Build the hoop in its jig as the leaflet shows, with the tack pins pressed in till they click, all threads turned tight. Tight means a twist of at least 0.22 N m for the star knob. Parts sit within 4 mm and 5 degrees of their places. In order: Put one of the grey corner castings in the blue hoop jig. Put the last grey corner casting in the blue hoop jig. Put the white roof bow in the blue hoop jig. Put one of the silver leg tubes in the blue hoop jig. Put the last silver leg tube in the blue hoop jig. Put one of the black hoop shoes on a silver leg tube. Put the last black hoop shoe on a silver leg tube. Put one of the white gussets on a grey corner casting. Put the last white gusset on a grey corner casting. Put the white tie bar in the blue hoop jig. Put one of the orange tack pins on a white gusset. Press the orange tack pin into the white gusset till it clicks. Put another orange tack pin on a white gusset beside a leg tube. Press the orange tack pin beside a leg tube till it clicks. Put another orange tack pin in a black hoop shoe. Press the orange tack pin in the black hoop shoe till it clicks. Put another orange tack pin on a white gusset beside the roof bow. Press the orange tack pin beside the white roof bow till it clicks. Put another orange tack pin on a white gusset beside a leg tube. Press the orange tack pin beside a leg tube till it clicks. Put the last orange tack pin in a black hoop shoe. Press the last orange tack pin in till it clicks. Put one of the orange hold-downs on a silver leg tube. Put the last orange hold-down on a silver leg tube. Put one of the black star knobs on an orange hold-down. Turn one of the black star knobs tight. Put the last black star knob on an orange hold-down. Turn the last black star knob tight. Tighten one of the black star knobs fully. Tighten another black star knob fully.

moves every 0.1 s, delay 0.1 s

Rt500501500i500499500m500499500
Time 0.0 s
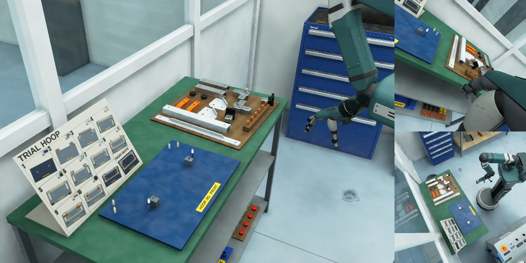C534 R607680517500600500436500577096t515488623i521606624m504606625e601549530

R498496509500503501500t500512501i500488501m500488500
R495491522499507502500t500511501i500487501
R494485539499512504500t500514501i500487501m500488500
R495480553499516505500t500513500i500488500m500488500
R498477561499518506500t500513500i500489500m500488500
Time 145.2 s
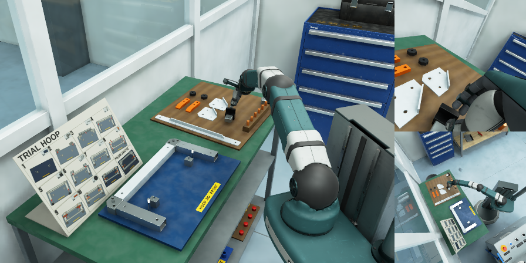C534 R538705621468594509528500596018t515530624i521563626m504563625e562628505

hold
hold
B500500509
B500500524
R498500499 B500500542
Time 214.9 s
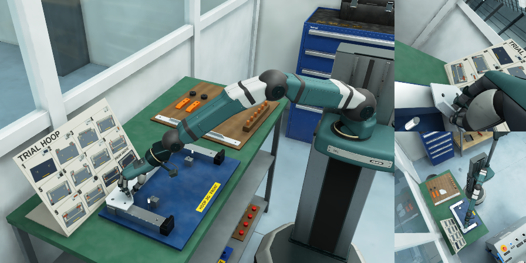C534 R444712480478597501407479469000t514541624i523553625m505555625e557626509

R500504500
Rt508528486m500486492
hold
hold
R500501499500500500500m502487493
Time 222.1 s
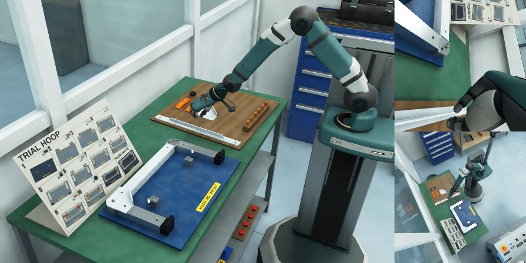C534 R502705601487586549403500475004t515533624i516560626m506544574e590591567

B435500500
B437500500
B441500500
B448500500
B458500500
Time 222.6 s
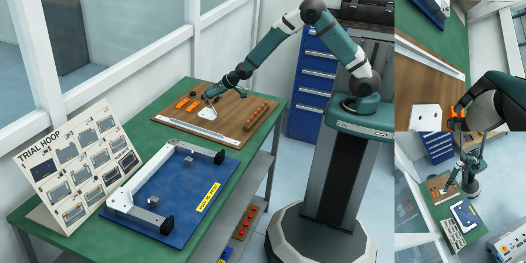C534 R516705629487586549403500475004t515533624i516560626m506544574e604591595

B471500500
B485500500
hold
hold
hold
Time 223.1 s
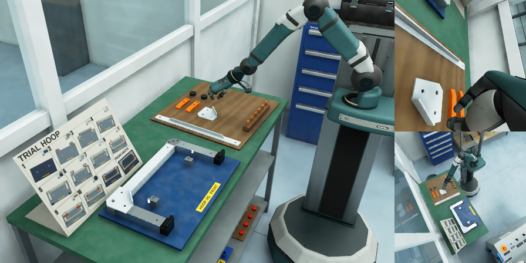C534 R519705636487586549403500475004t515533624i516560626m506544574e607591602

hold
R500509501
R499519501
R498528502
R499532502
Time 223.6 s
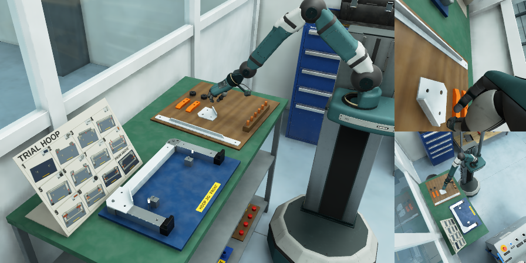C534 R518712637487586549403500475004t515533624i516560626m506544574e603595603

R500530500
R500523499
R500515499
R500509500
R500504500
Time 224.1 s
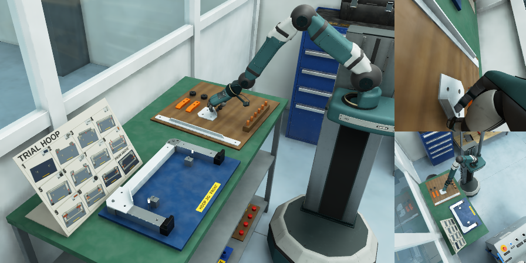C534 R518722637487586549403500475004t515533624i516560626m506544574e598601605

hold
hold
Rt500505500i501494500
hold
Ri501493499
Rt500504500i501493499
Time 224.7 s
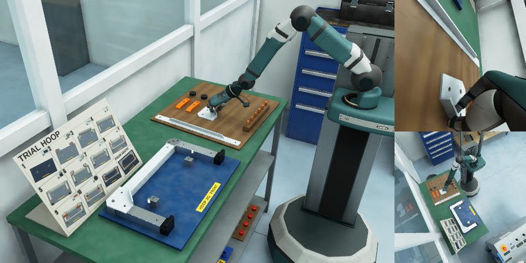C534 R518723637487586549403500475000t515537624i516556626m506543574e598602605

Rt500504500i500498500
Rt500503499i500495498
Rt501510496i502488495m500500498
Rt502512495i503485494m500500497
Rt501507497i501492497m500500497
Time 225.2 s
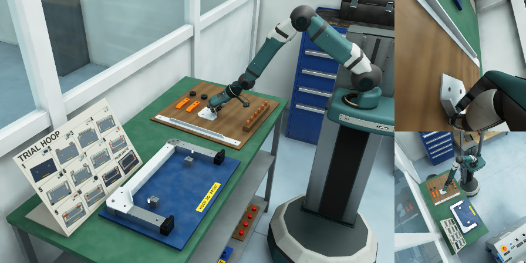C534 R518723637487586549403500475000t515539624i516553625m506544573e598602605

R500499500m500500497
R500491500m500500497
R500480500m500500497
R500468500
R500459498500499500500m500500497
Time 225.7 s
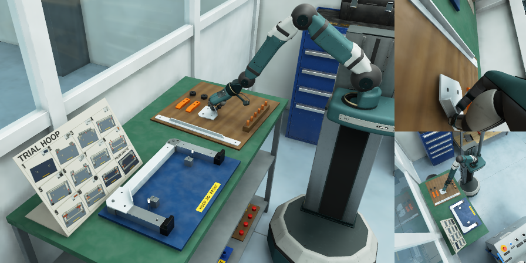C534 R518718637487586549403500475000t515539624i516553625m506544568e601597604

R494454490500497500500t502508498i502491497m500500497
R487455479500495500500t502510497i502489496m500500497
R478470464500492500500t502512496i502487495m500500497
R472487452500490500500t502514495i502485494m500501498
R470498445500489500500t503515494i503484493m500501498
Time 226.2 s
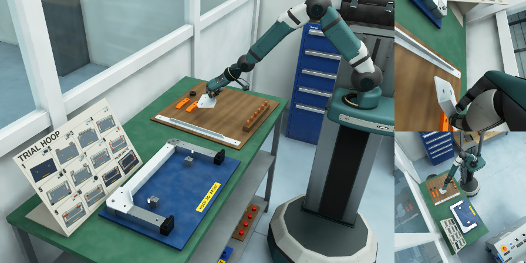C534 R512699625483586548406500466000t514539624i516553625m506544564e607590596

R472500441500489500500t504517494i504482492
R476500439499489500500
R478500437499489500500
R480500437500489500500t504517493
R483500436500489500500
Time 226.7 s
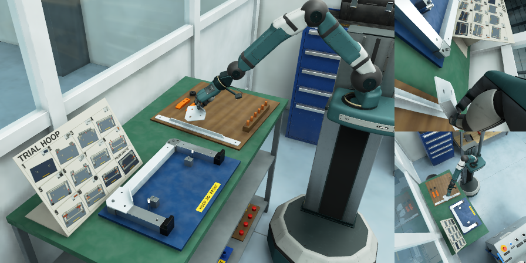C534 R500698598475586544413500450000t514540624i516553625m506545563e602593587

R486499435500489501500
R489500434499489501500
R491500434499490500500
R493500434499490500500
R496500434500489501500
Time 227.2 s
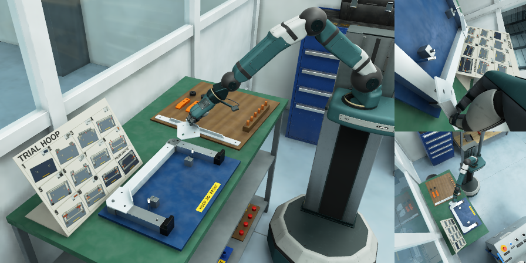C534 R493698566467586539424500435000t514540623i516553625m506545563e599597575

R499499434500489501500
R502500435500490500500
R504500434499490500500
R507500434499490500500
R509501436500490500500
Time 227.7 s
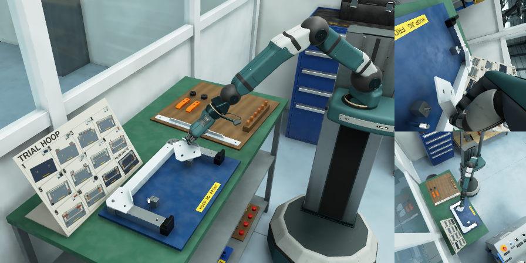C534 R493699532460586532438500422000t514540623i516553625m506545563e598601562

R510511441500491500500
R510523449499492500500
R507534467499495501500
R504539485t505516494
R502535496
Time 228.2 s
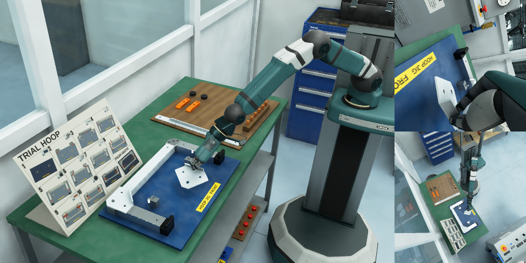C534 R497709505456586526450500413000t514540623i516553625m506545563e596612549

R501526499
R501513499500500500500
hold
R500500500
hold
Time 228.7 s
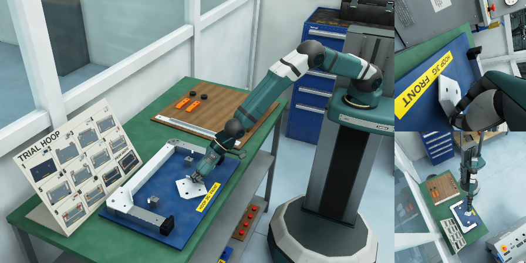C534 R497718504456586525450500413000t515539624i516553625m506545563e594616548

hold
R500500500498501502500
R500501500495503503500
R500502500492505504500
R500503501491505505500
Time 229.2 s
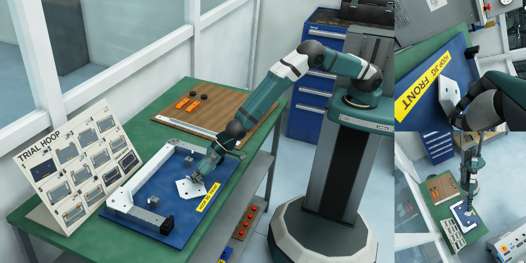C534 R497719504454586522448494415000t515539624i516553625m506545563e594616548

R500505501493504504500
R500506500496502503500
R500506500
R501504500
hold
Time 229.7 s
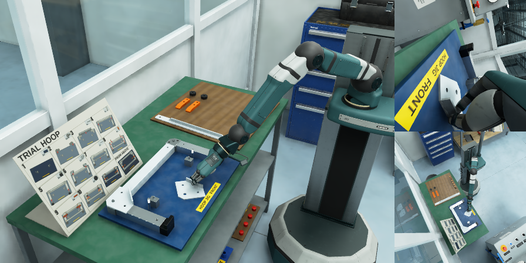C534 R497722504451585517444484418000t515539624i516553625m506545563e593617548

hold
R500500500499502497500t504515494i503485493
R500500499497504494500t503513495i502487494
R500499499495507490500t503511496i502488495
R500499499494509488500i501489496
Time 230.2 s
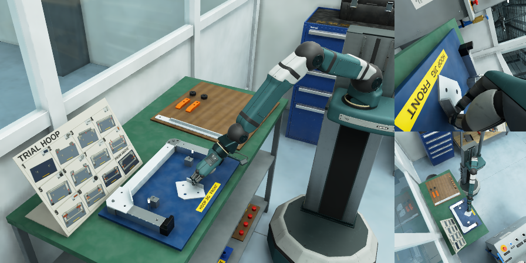C534 R498722504459590516439486422000t515539624i516553625m506545563e593617549

R499499499493510488500t503510497i502490496
R500499498493511488500
R500499498492512489500t503509497
R500499499492512490500i501491497
R500500499492513490500
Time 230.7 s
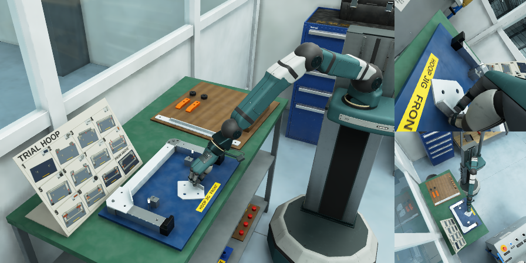C534 R498721503481598510422491438000t516539624i517553625m506545563e592619549

R501500498492513491500
R501500498491513492500
R501500499491514492500
R500500499491514493500
R500500499491514494500
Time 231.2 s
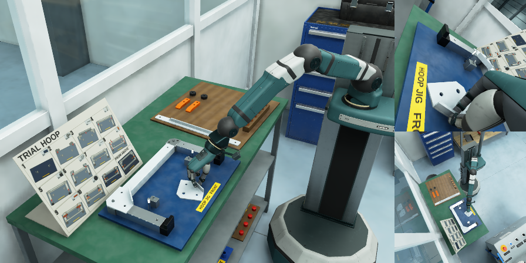C534 R499721502496600499410496457000t516539624i516553625m506545563e592620549

R500499498491514495500
R500499498491513495500
R500499499492511496500
R500500500494508497500
R500500500497504499500
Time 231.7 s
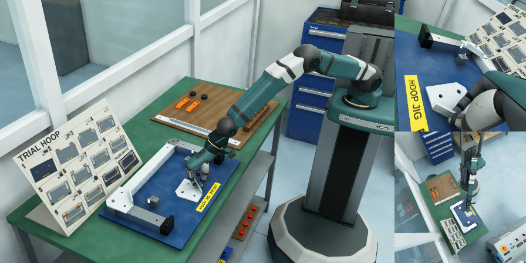C534 R500721501503599483402500479000t516539624i516553625m506545563e591620549

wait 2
Rt501511496i502489495
Rt502517493i503483492
hold
Rt502518493i502482492
Ri499482492
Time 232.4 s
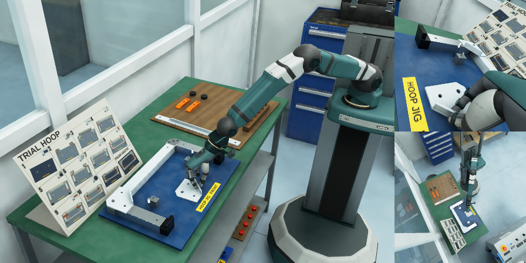C534 R500721501503598482402500481000t517540624i521552625m506545563e591620549

hold
hold
hold
R501491500
R501482500t505517493
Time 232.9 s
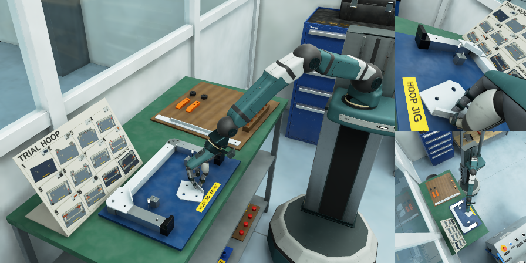C534 R500721501503598482402500481000t514540623i518553625m506545563e592619550

R500471500
R500463501500501500500t505511496i501487495
R502457510500502500500t504509497i500489495
R506458522500503500500t504511496i500487494
R511471537499506499500t504513495i501484493
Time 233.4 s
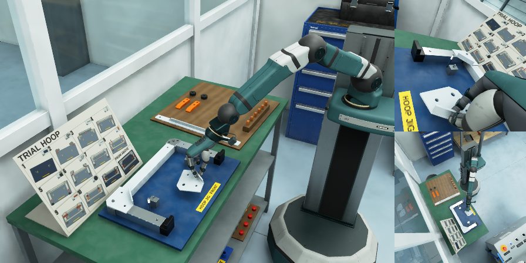C534 R500706502503598481402500482000t516540623i518554626m506545563e595610552

R516486548499508499500t504515495i503483493
R519496554499508499500t503517494i504481492
R521499554500508500500
R523500554499509499500
R525500553499509499500
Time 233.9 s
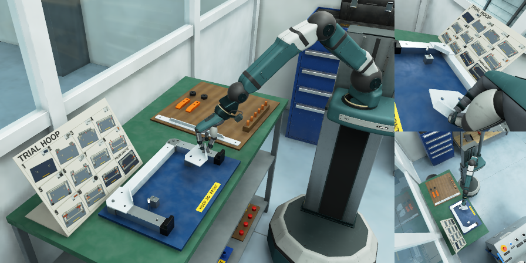C534 R509698528500598480400500496000t517540624i516554626m506545563e605592565

R527499552499509499500
R530499552500509500500
R532500551500509500500
R533500549499510499500
R535500547499510499500
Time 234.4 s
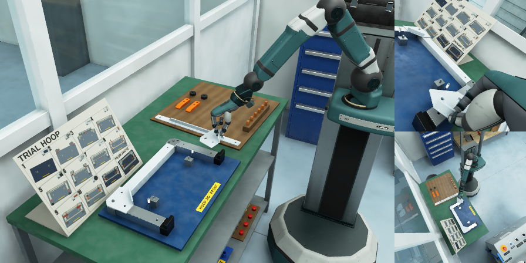C534 R522698552497598478401500512000t517541624i516554626m506545563e613584574

R537499545500510500500t502516493i504480491
R533499538500508500500
R527500529500507499500
R515501517
hold
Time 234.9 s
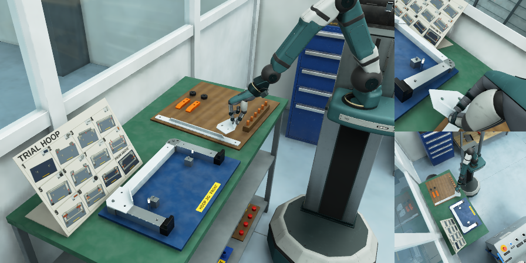C534 R539698572494597477404500528000t517541623i516554626m506545563e624577581

hold
hold
hold
hold
Rt501515494 B503500503
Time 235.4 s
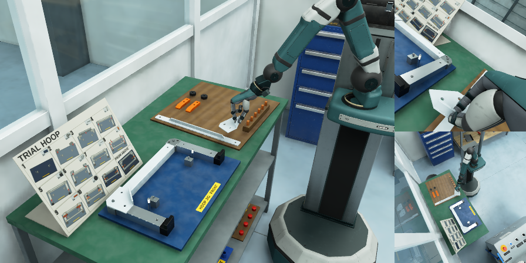C534 R540698574494597477404501529000t517541623i516554626m506545563e624577582

B512500513
B525501527
R499500497 B538501541
B549502551
B557503560
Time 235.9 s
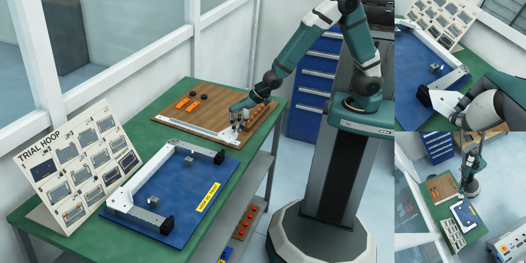C534 R537698547497597477402501518000t516540623i516554626m506545563e620577564

B562504567
R501500499 B565504569
R501499500500500501500 B565504568
B562504564
B555503558
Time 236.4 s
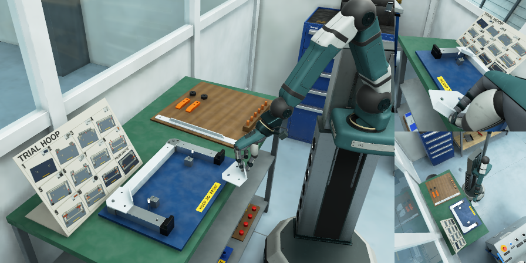C534 R541698490502597477400501496000t516540623i516554626m506545563e618576530

B546502547
B535502536
B522501523
R500500501 B509501508
R499499503 B505500496
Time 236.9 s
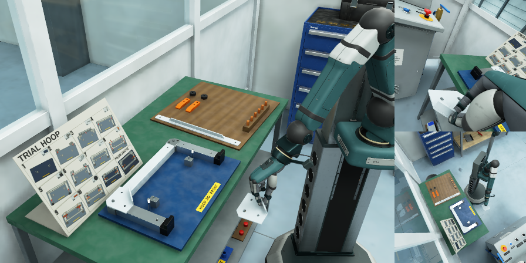C534 R550698456504597477402500482000t516540623i516554626m506545563e622576501

B508500487
B516500479
B522500470
R500500500 B529499461
B534499452
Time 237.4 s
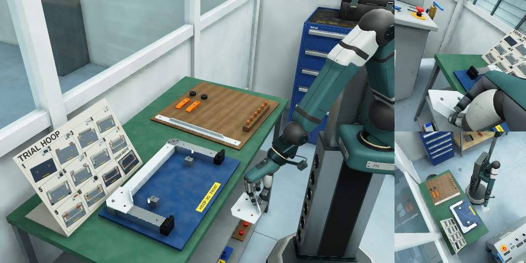C534 R545698456503597477401500489000t516540623i516554626m506545563e620576498

B540498446
B545498440
R499500501t500515494i504479491 B550497433
B553497428
B557496423
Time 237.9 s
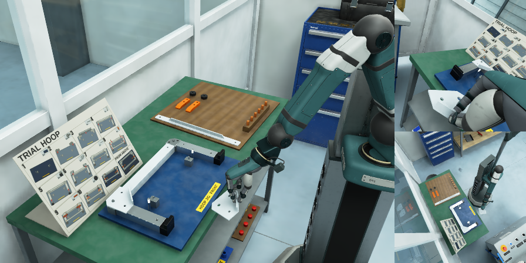C534 R527698460497597477401500513000t515540623i516553626m506545563e609576481

B560496420
B563495416
B563495414
B565494413
B565494414
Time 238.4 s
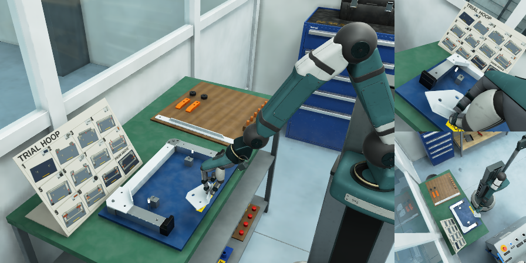C534 R508698468491597479408500539000t515540623i516553626m506545563e595576468

R499500500500501500500 B565494416
R500500501 B564495418
B562495419
R500500500500500500500 B559495422
B557495426
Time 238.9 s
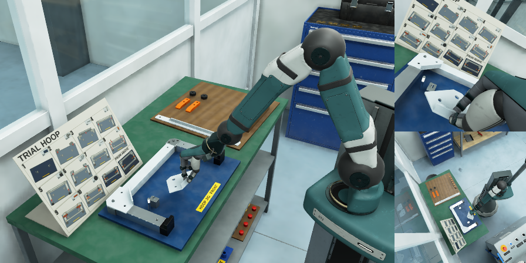C534 R490698483485597482424500566000t515540623i516553626m506545563e573576457

B553496432
B549496438
B544497443
B539497450
R500500500 B534498457
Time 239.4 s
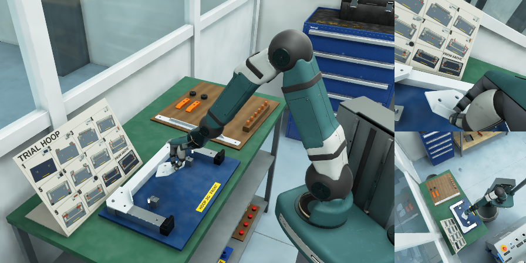C534 R480698498481597486442501582000t515540623i516553626m506545563e553576453

R500499500 B528498465
B521498473
B515499481
R501500500 B509499490
R500500499
